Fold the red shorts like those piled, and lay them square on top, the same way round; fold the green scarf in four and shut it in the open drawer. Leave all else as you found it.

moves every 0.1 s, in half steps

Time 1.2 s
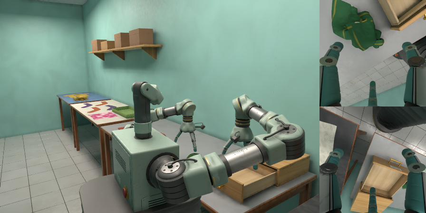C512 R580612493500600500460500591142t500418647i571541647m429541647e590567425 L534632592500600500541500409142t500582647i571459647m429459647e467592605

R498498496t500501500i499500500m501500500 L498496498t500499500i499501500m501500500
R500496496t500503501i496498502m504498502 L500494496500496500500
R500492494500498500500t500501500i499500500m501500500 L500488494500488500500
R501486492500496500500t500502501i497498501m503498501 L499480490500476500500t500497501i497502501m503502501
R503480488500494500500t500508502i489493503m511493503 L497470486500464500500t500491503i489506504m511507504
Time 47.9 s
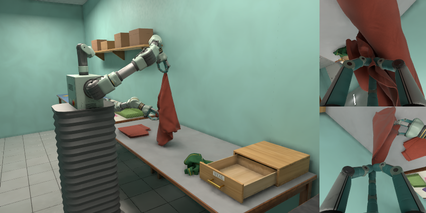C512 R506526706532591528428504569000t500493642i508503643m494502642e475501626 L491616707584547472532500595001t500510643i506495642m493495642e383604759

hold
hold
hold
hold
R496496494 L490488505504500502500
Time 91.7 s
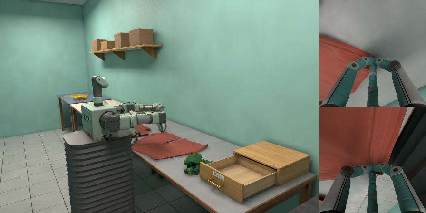C512 R432673708494600500407495463002t500490643i508504643m492504643e491607666 L498672794511599507480495598000t500509648i506498648m494497648e423609771

Lt500492498
Lt500491498i494502498m506503497
Lt500481489i478512484m524513483
Lt500469478i465520467m537520466
Lt500463470i459524454m543524454
Lt500464471i459523455
Lt500465472
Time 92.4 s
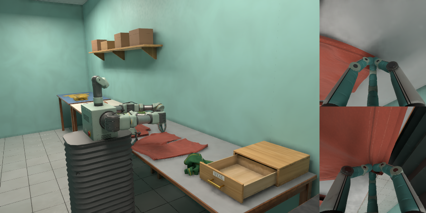C512 R432673708494600500407495464002t500490643i508504643m492504643e491607666 L498672794511599507480496598000t500506648i504497648m495498648e423609771

L498502496
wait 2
L498490496
L498478494
L500466494
L500460494
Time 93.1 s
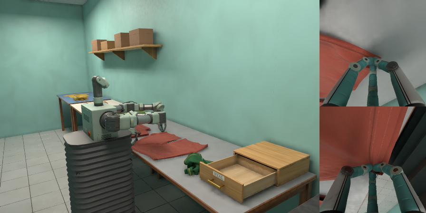C512 R432673708494600500407495464002t500490643i508504643m492504643e491607666 L498669794511599507480496598000t500506648i504497648m495498649e423608771

L498466494
hold
hold
Lt500498499i499501498m502500498
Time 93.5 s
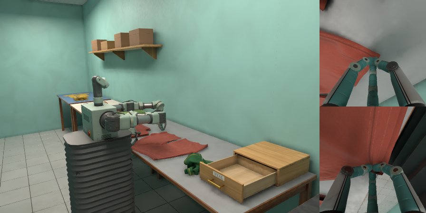C512 R432673708494600500407495464002t500490643i508504643m492504643e491607666 L498666793511599507480496598000t500506648i504497648m495498649e422606772

Lt500499498i500501498m501500498
Lt500499498i500501498
Lt500493495i492505494m508505494
Lt500484491i482511487m519511486
Lt500488494i487509491m514508491
Lt500498497i495503495m505503495
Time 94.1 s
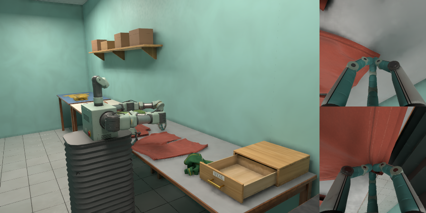C512 R432673708494600500407495464002t500490643i508504643m492504643e491607666 L498666793511599507480496598000t500506647i505497647m494497647e422606772

Lt500514500i511494499m490494499
Lt500520499i522488500m479488500
Lt500522500i522488501m479487501
Lt500515500i515491501m485491501
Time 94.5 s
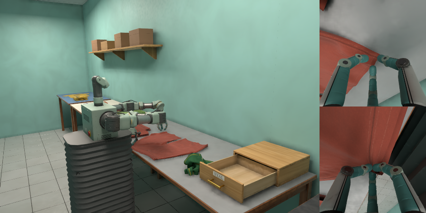C512 R432673708494600500407495464002t500490643i508504643m492504643e491607666 L498666793511599507480496598033t500524646i521488646m479488647e422606772

hold
hold
hold
hold
L495500492498500502500t500499500i499501500m501500500
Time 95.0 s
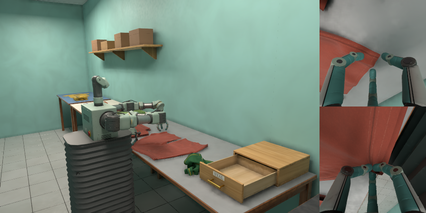C512 R432673708494600500407495464002t500490643i508504643m492504643e491607666 L498666793511599507480496598048t500532646i528484647m472484647e422606772

L491504489496500506500
L487510485493500511500
L485514485491500515500
L487516487491500513500
